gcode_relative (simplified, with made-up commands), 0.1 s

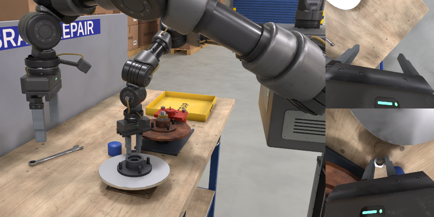R 548 -108 25, -1 0 -100, 67 74 0, 29. L 621 313 270, 0 0 -100, -27 96 0, 110. Base. Camera 234 946 544, 19 -93 -31, -98 -21 3

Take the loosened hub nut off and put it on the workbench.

T1 G91 G1 X-0.6 Y0.1 Z-0.9 A0.0 B0.0 C0.0 S0.0
